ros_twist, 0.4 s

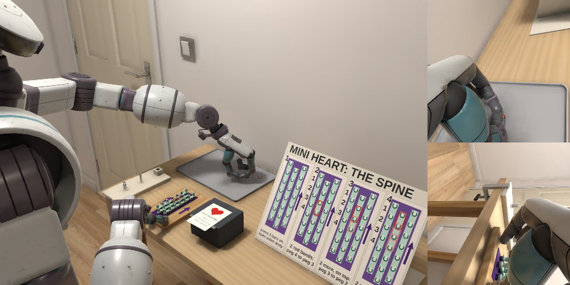R 462 191 29, 76 20 -62, -21 98 7, 43, tips 13 15 151, 21 103 153, 8 55 93. L 818 214 22, -7 -8 -99, -72 69 -1, 0, tips 24 -47 134, 28 -63 135, 9 -55 85. Camera 20 -893 832, 48 76 -44, 83 -55 -5

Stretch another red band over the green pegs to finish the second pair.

right_twist: {linear: {x: 0.000, y: 0.000, z: 0.000}, angular: {x: 0.00, y: 0.00, z: 0.00}}
right_gripper: {position: 0.041}
right_thumb: {thumb_x: 0.000, thumb_y: 0.000, thumb_z: 0.000}
right_index: {index_x: 0.000, index_y: 0.000, index_z: 0.000}
right_middle: {middle_x: 0.000, middle_y: 0.000, middle_z: 0.000}
left_twist: {linear: {x: -0.007, y: 0.003, z: -0.023}, angular: {x: 0.01, y: 0.00, z: -0.18}}
left_gripper: {position: 0.000}
left_thumb: {thumb_x: 0.000, thumb_y: 0.008, thumb_z: 0.001}
left_index: {index_x: 0.000, index_y: -0.013, index_z: 0.001}
left_middle: {middle_x: 0.000, middle_y: 0.000, middle_z: 0.005}
